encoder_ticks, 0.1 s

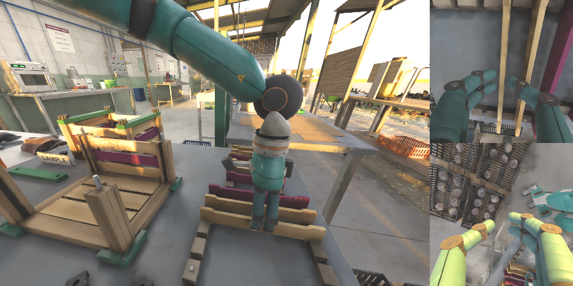R joints 79 104 -64 138 -77 80 81, 300 -322 250, 0 1 -100, -89 46 0, 20, tips 0 -19 145, 12 18 146, -12 18 147. L joints 89 56 -99 110 -93 59 106, 386 153 53, -9 -6 -99, 82 56 -11, 15, tips 0 17 146, 12 -16 147, -12 -15 147. Torso joints 471. Base. Head 46 24. Camera 172 66 316, 63 65 -41, 72 -70 0
2949,3236,1321,3617,1172,2955,2966,20,0,-19,145,12,18,146,-12,18,147,3062,2683,917,3299,984,2723,3260,15,0,17,146,12,-16,147,-12,-15,147,471,0,0,2048,2570,2325

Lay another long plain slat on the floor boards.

2949,3236,1321,3617,1172,2955,2966,20,0,-19,146,12,18,146,-12,18,146,3062,2673,899,3289,978,2705,3261,7,0,12,146,12,-11,147,-12,-10,147,471,0,0,2048,2570,2325
